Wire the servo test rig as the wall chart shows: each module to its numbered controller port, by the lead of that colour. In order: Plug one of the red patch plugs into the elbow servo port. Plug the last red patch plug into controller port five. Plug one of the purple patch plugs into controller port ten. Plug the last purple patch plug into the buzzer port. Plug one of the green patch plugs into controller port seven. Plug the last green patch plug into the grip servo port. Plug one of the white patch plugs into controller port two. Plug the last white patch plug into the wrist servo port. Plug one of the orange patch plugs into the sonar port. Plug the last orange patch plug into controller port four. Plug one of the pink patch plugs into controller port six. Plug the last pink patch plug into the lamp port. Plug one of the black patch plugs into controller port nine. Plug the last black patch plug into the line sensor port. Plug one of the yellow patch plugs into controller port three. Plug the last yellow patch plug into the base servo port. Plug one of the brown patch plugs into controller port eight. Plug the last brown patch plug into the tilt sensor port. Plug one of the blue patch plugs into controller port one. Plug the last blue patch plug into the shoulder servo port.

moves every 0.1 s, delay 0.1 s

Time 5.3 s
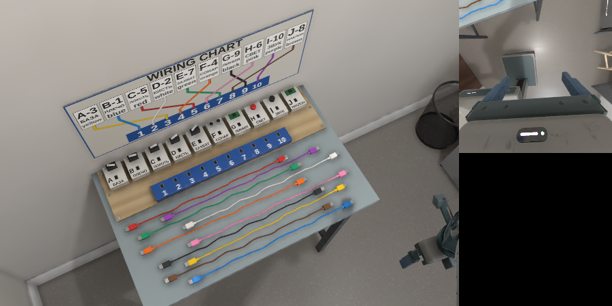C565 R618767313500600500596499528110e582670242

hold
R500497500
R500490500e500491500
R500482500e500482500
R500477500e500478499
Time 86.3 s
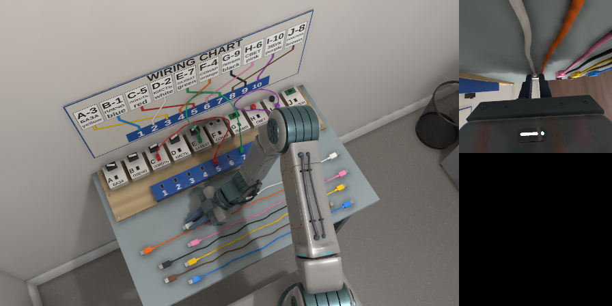C565 R472837353427557463546500411014e537718371

R500478501500500499500
R502468501501500491500
R503462500502499483500
R503455501504498477500
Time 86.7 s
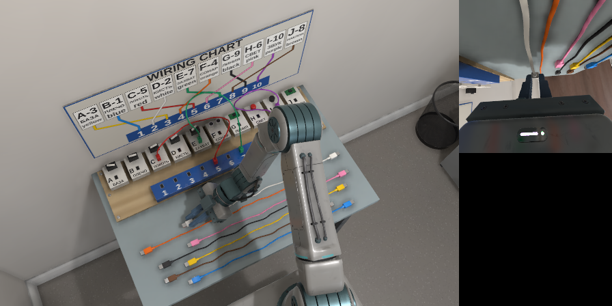C565 R473827353432564463545497411014e532701362

R503451502505498475500
R503448504505498475500
R502448506506497475500
R497450512507496475500
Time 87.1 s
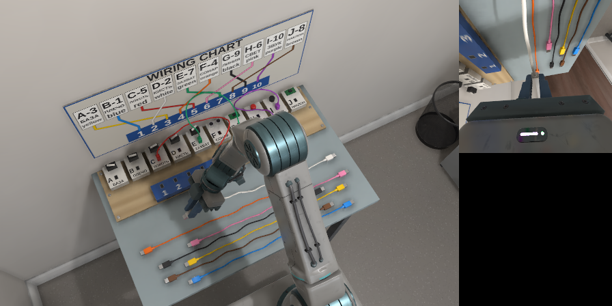C565 R474806354460586467545487412014e518677334

R491454520508496475500
R483466531511496476500
R477479541513496477500
R472494547517497479500
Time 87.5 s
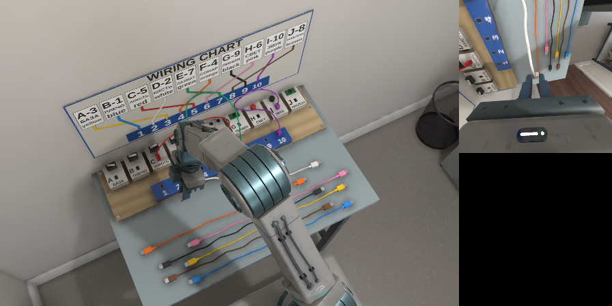C565 R469788364494597479545484412014e506675320

R472507548520497481500
R477524540520497481500
R484537531519498480500
R493547520517499479500
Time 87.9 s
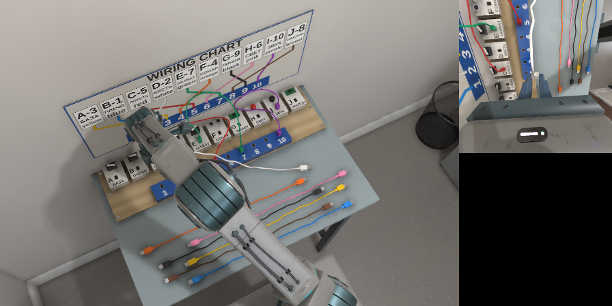C565 R458794382523597505545494411014e485692319

R500551510515499479500
R504549504513499481500
R504542502511499484500
R503533501506499491500
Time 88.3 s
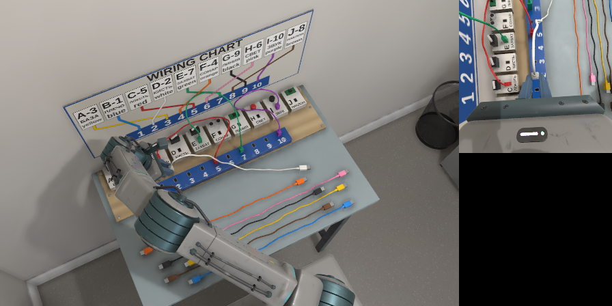C565 R458814386549584523545499411014e468715313

R502523501
R501512501
R501504500500500500500
hold
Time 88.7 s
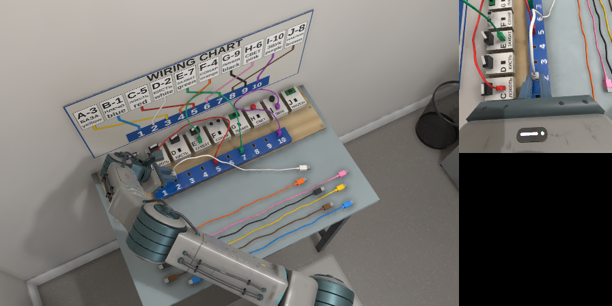C565 R458822387553581527545500411014e466720313

hold
R500500500
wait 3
R501503500500500501500
R501506500
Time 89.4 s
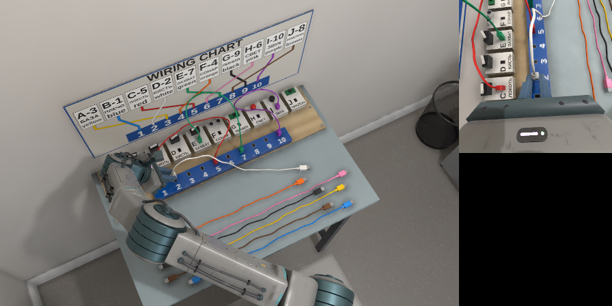C565 R458822386553581527545500411014e466720313

R501506500
R500506500500500501500
R500506500
R500505500
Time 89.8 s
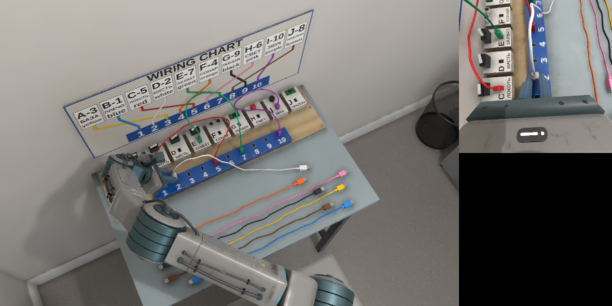C565 R459825386552581527545500411014e466722314

R499506500
R500507500
R500508500
R500510500
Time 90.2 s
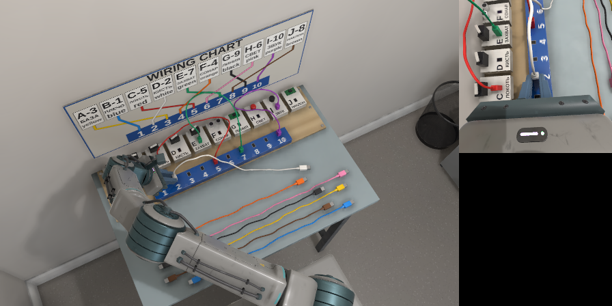C565 R459827386552581527545501411014e465724314

R501511500
R501513500
R500511500
hold
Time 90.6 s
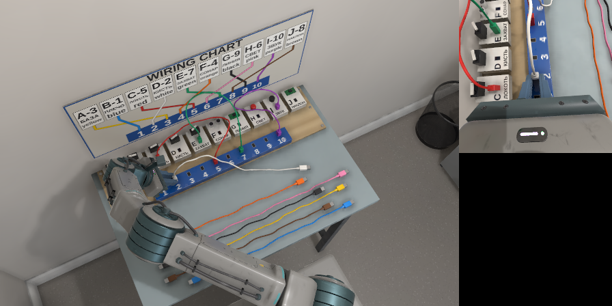C565 R459829386552581527545501411014e465726314

hold
R500504500
R501499500
R501498500499500501500
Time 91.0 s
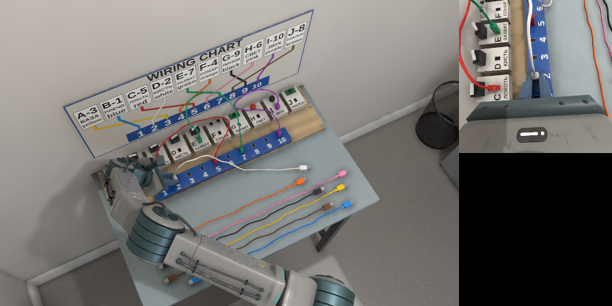C565 R459829386552581527545501411014e465725314

hold
hold
R500500500500500500500
hold
hold
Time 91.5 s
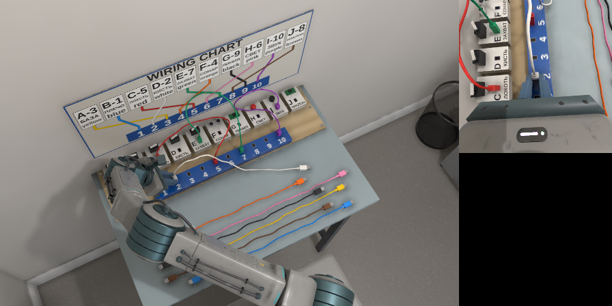C565 R459829386551582526545500411014e465724315

hold
R500500500500500500510
R500500500500500500508
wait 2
R499497499
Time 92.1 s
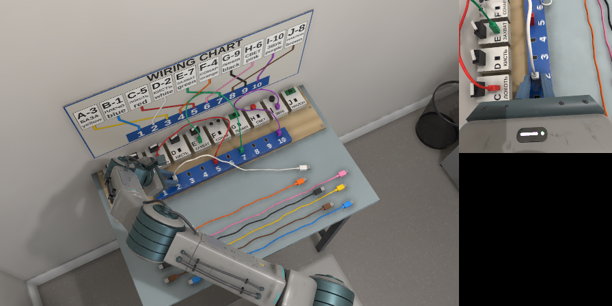C565 R459829386551582526545500411022e465724315

R495490496
R490482493
R485474489
R483464488497497499500
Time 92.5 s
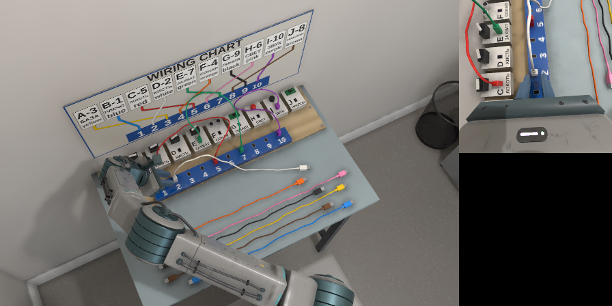C565 R455822384551582526545500411022e465720312

R485451488490490497500
R492442491483484495500
R507441497479480493500
R524450503477477493500
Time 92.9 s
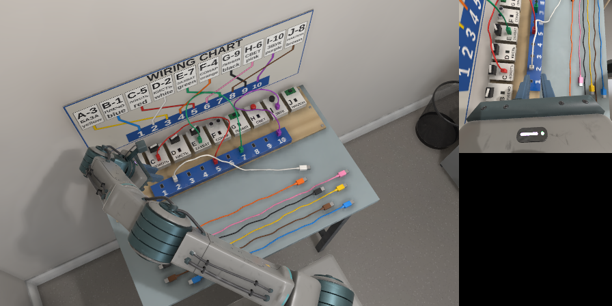C565 R452799380552583520562479425022e472705312

R544467508476477493500
R558482511477477493500
R564493512477477493500
R564498511477477493500
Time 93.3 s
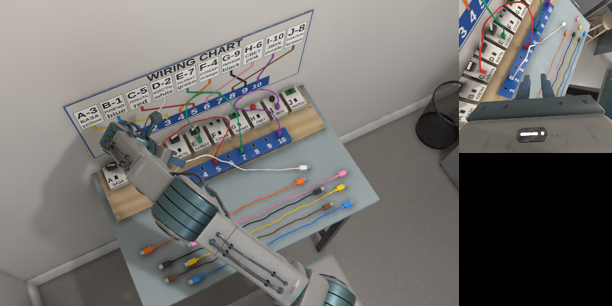C565 R474789384555583510579452462022e485692319

R564499511476477493500
R564499512476477493500
R564499512477477494500
R564499512477477494500
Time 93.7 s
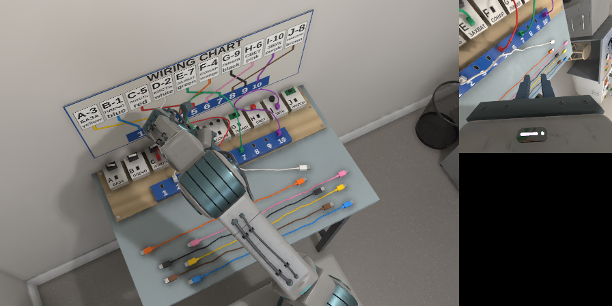C565 R502789389561579502579439509022e497686328

R564498512477476493500
R565499513477476493500
R564499513477477493500
R564501513477477493500
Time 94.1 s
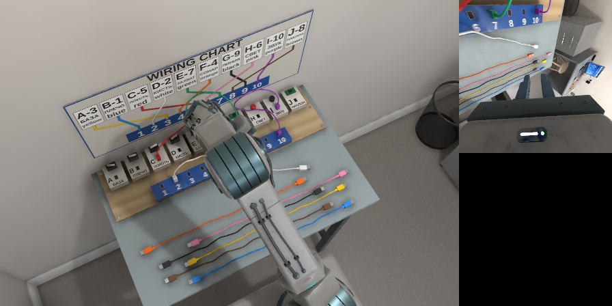C565 R530789395569573498561443555022e508684336

R562508513477476493500
R557520512477476493500
R547535510477477493500
R535548508477477493500
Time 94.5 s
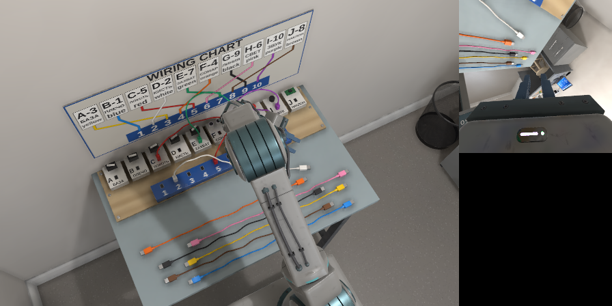C565 R554797400576565500531464588022e514689346

R523557506477476494500
R514558504479477494500
R507551502482480495500
R502541502486485496500
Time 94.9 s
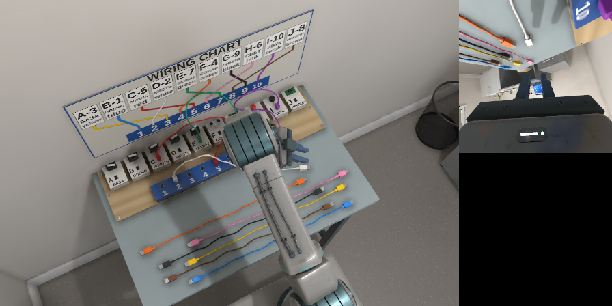C565 R562820402581559506498493600022e511708358

R501530501493492498500
R500520500
hold
R499502500
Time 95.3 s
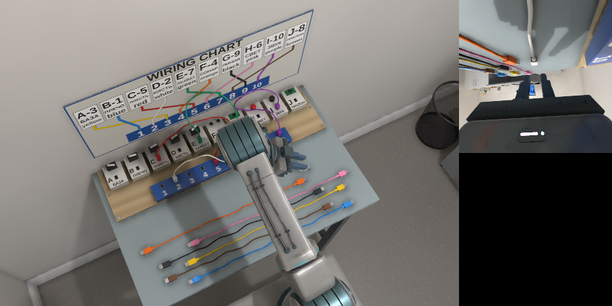C565 R562830402582557508491500600022e509716361

R500500500
hold
hold
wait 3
R500509500
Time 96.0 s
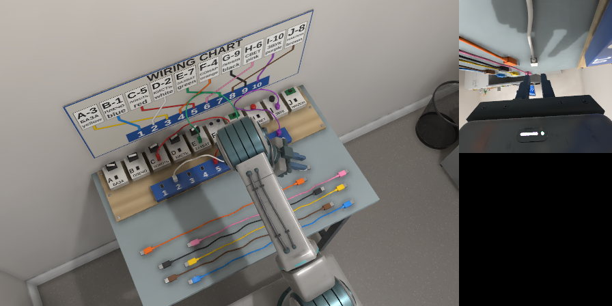C565 R562830402581558508491499600022e509716361

R500518500499500500500
R500520500
R501515500
R501508500500501500500
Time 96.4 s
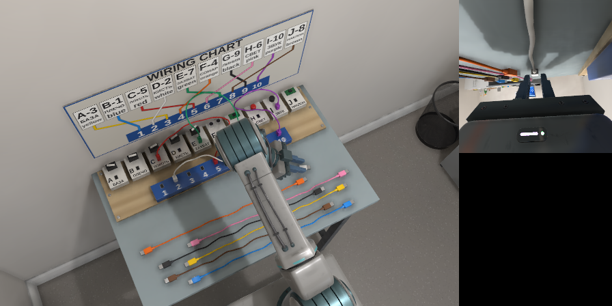C565 R562837402581558507491500600022e508722363

hold
R500500500500500500500
hold
R499499500500500500478
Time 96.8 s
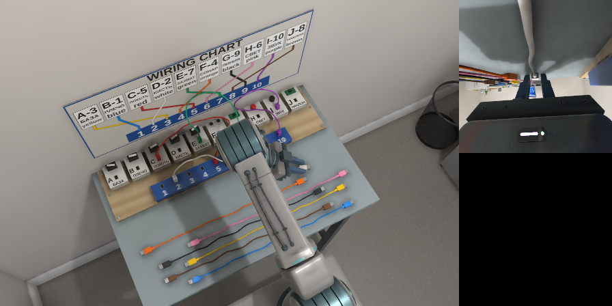C565 R562838402582557506492500600022e508723363

hold
R500500500
hold
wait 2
R500489500
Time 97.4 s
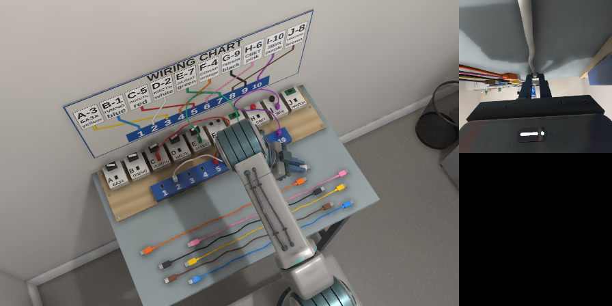C565 R562838402582557506492500600014e508723363

R499476500500500501500
R497465500499499505500
R494458500497498510500
R489451501496497513500
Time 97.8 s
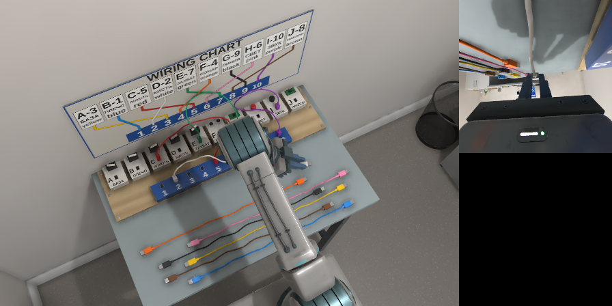C565 R561826402579562507490501600014e513708359

R485447501496497515500
R482446501496497515500
R480446502496498515500
R478447502495498516500
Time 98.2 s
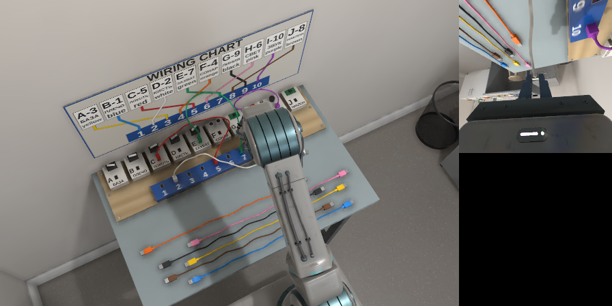C565 R554804402563577507485504599014e527684347

R476447502495497516500
R472448503496497515500
R467452503496497515500
R457460505495497516500
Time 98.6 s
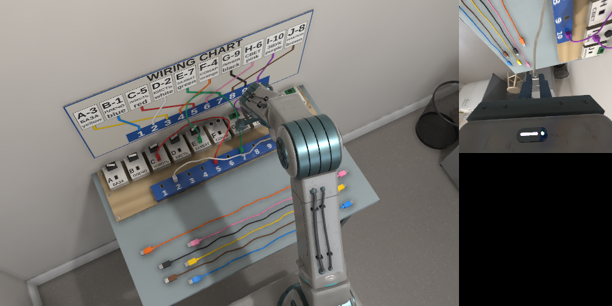C565 R543781403544590504480506598014e538671335

R449469506495497516500
R442482506495497516500
R438492506496497516500
R437498506496497515500
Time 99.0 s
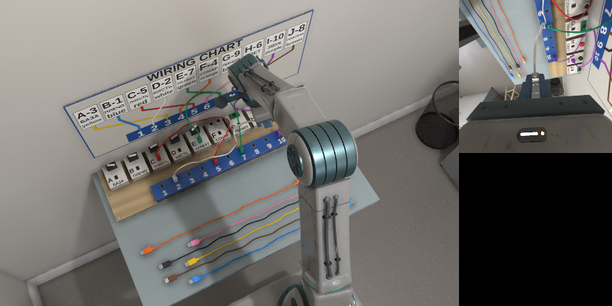C565 R521769405522598499473507596014e539671335

R437500506496497515500
R436502506496497516500
R436503506496497516500
R438508507496497516500
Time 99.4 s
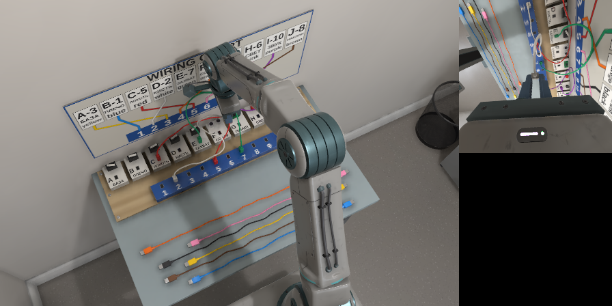C565 R493769408500600494467506594014e535678343

R441516507496497516500
R451531506496497516500
R462544506496498516500
R477554505496498516500
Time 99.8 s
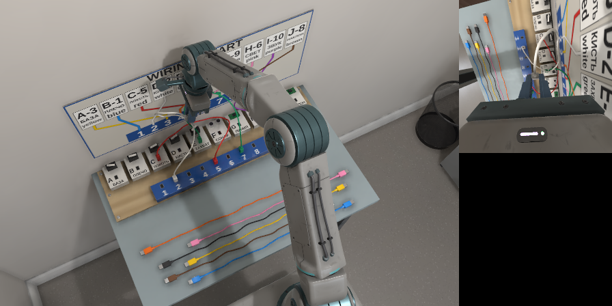C565 R470778410478597487461504592014e532690354

R488558505496497516500
R494559503496497516500
R495559503496497516500
R496554502496498514500
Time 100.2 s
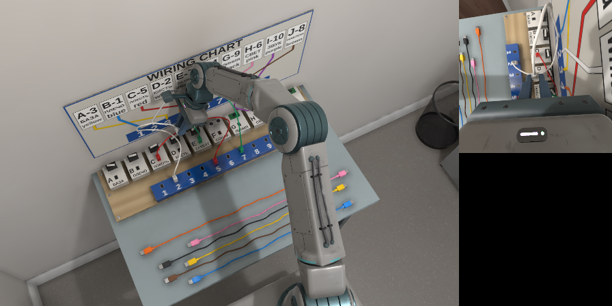C565 R464802412457588480457500590014e539708367

R498547501497499511500
R499536500499499507500
R500525499
R501513500500500500500
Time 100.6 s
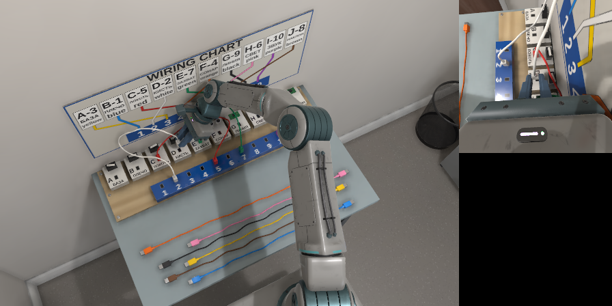C565 R463820413446580476455497589014e544723373

hold
hold
hold
hold
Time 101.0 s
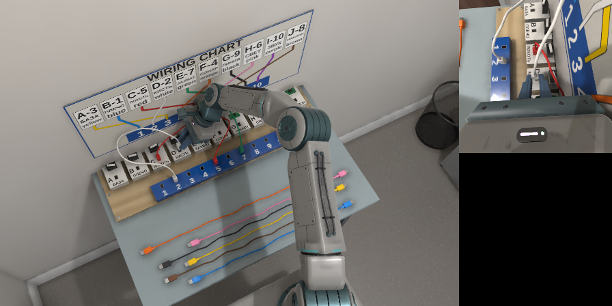C565 R464822413446581476455497589014e543723373

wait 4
R499503502500501500500
R498506503501501499500
R498507502
R499506502500500500500
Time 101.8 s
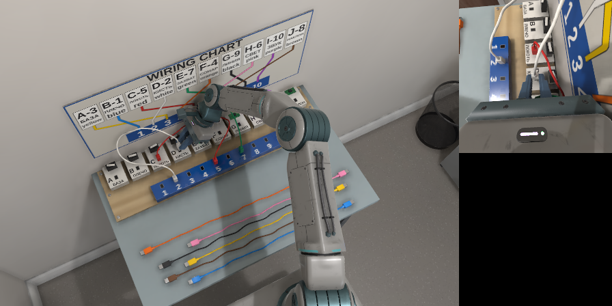C565 R463823414446581477456496590014e543724374

R500507501
R500506501
R500506501
R499505501
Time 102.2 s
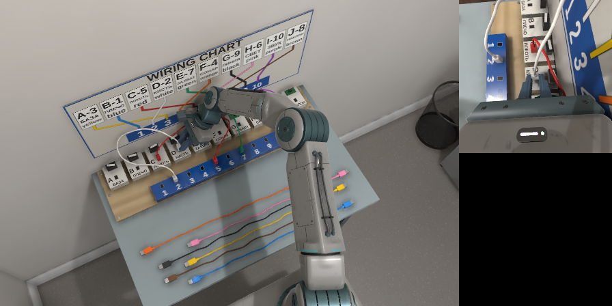C565 R463825414446581478457496590014e543726374

hold
hold
hold
R500507500
R500512501
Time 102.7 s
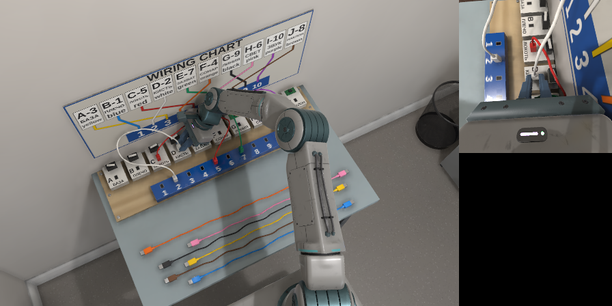C565 R463826414446581478457495590014e543726374

R499515501
R499515500
R499515500
hold
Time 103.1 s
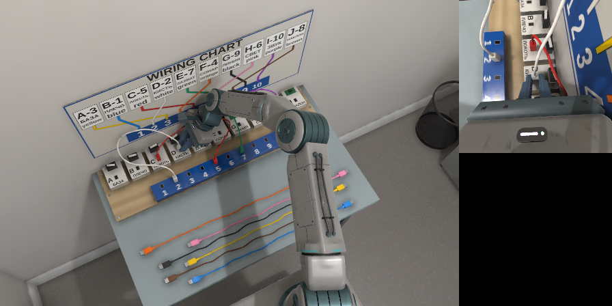C565 R463828414445580478457495590014e543728375

R499514500
hold
R500511500
R500505500
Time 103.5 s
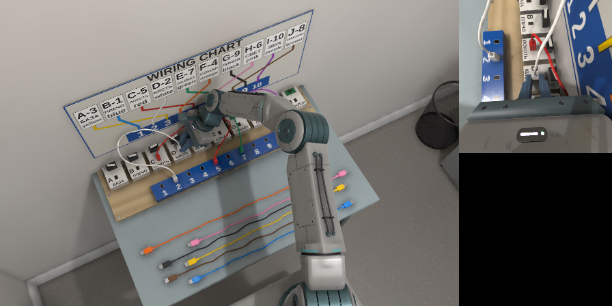C565 R463828414445580478457495590014e543729375

R500499500
R500497500
hold
hold
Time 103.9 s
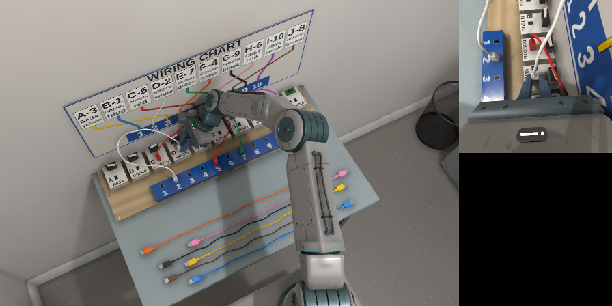C565 R463828414445581479458495590014e543728375

R500500500500500500500
hold
hold
hold
R500500500500500500510
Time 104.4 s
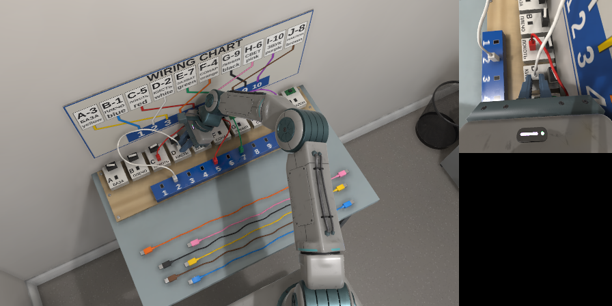C565 R463828414445581479458495591014e543727375

R500500500500500500506
hold
hold
hold
